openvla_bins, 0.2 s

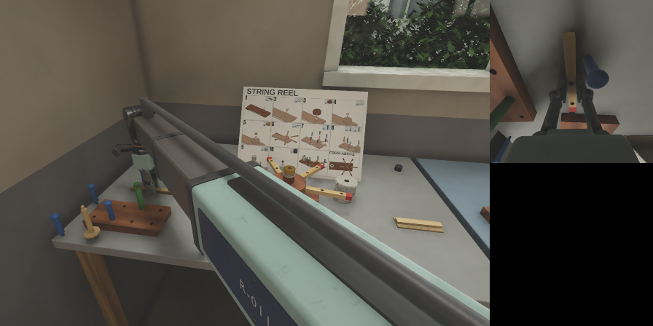R -287 77 835, 0 87 49, 15 -49 86, 15. Base. Camera 494, 0 -87 -49

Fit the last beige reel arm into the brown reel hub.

129 117 121 128 128 128 21 128 128 128
